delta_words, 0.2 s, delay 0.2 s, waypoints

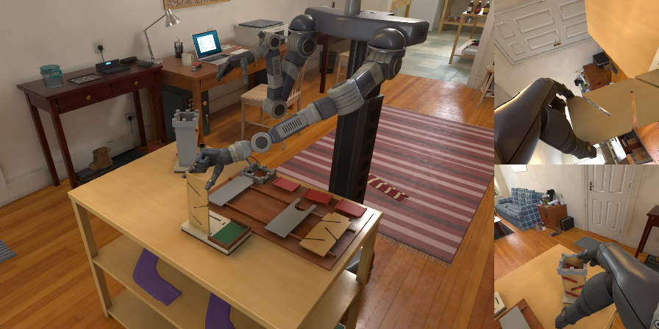R -61 449 1483, -24 73 -63, -97 -13 22, 96, tips 15 -12 123, 21 106 124, 4 106 125, -13 107 122, -28 104 102. L -160 622 978, -57 41 -71, 78 3 -62, 60, tips 15 5 124, 14 -94 126, 7 -45 62, -10 -43 56, -22 -42 51. Base. Camera 839, 0 50 87, 100 0 0

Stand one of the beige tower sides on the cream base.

R right 0 L left 4 near 4 tipaway 1 close 14t501493501i501507501m500500500r500501501l500500500 B500500500
